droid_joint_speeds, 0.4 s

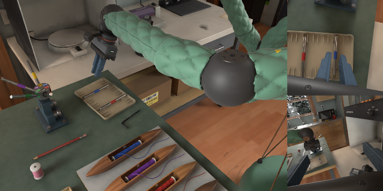R joints 5 30 30 135 -116 62 -11, 642 -462 322, 93 36 -7, 36 -93 2, 110. L joints 84 5 -91 66 -121 89 94, 966 -115 101, 36 25 -90, 53 -85 -2, 17. Torso joints 642. Camera 807 680 643, -2 -77 -64, -100 2 0

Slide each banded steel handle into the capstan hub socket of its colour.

[0.00, 0.00, 0.00, 0.00, 0.00, 0.00, 0.00, 0.00, -0.09, -0.09, -0.01, -0.13, -0.03, 0.03, 0.30, 0.85, 0.000]
